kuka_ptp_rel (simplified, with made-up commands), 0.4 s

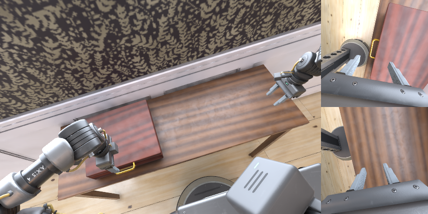R joints 126 64 -123 118 -68 23 55, 435 -368 136, 0 30 -95, 100 -1 0, 49. L joints 147 56 -131 133 -78 32 69, 358 378 209, -8 0 -100, 100 0 -8, 80. Torso joints 608. Base. Camera 128 145 883, 51 -1 -86, -26 -95 -15

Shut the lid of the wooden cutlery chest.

L: PTP_REL {A1 0.38, A2 -0.33, A3 0.34, A4 -0.79, A5 -0.56, A6 0.84, A7 -0.63}
